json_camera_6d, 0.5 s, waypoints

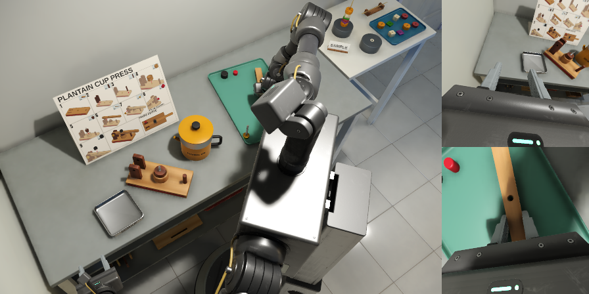R 187 -240 1824, -8 7 99, 99 -5 9, 28. L -371 343 1184, -45 -39 81, 87 -39 30, 54. Base. Camera 1435, 5 -53 -85
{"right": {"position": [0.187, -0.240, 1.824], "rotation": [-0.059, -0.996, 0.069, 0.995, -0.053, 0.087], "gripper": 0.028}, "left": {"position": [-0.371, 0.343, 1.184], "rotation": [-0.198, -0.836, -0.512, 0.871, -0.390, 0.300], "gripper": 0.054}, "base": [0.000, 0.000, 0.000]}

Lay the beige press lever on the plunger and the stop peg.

{"right": {"position": [0.188, -0.244, 1.817], "rotation": [-0.066, -0.996, 0.063, 0.994, -0.060, 0.091], "gripper": 0.000}, "left": {"position": [-0.371, 0.343, 1.184], "rotation": [-0.197, -0.836, -0.512, 0.871, -0.389, 0.300], "gripper": 0.054}, "base": [0.000, 0.000, 0.000]}
